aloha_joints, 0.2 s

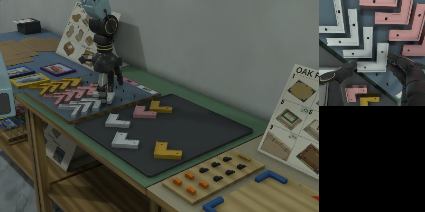R joints -38 43 -4 115 10 21 -34, 545 340 54, 2 3 -100, 51 86 3, 81, tips 0 -54 176, 30 50 178, 0 51 178, -30 112 166. Torso joints 562. Base. Camera 117 -1204 693, 36 85 -40, 92 -39 1
[-0.665, 0.742, -0.074, 2.012, 0.182, 0.363, -0.598, 0.54, 0.000, -0.054, 0.176, 0.030, 0.050, 0.178, 0.000, 0.051, 0.178, -0.030, 0.112, 0.166, 0.562, 0.000, 0.000, 0.000]

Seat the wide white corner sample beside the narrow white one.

[-0.661, 0.754, -0.071, 2.010, 0.182, 0.354, -0.600, 0.44, 0.000, -0.051, 0.176, 0.030, 0.048, 0.178, 0.000, 0.049, 0.178, -0.030, 0.112, 0.166, 0.562, 0.000, 0.000, 0.000]
